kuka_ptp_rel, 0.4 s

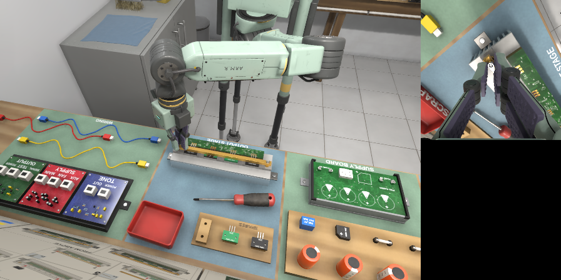R joints -46 111 79 101 67 96 62, 698 -71 76, 0 -1 -100, -87 50 -1, 8. Torso joints 538. Camera 1102 182 622, -61 -24 -75, -36 93 -1

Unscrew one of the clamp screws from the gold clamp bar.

PTP_REL {A1 -0.65, A2 1.02, A3 0.37, A4 1.06, A5 -0.98, A6 -0.89, A7 -51.61}
GRIP(0.0)
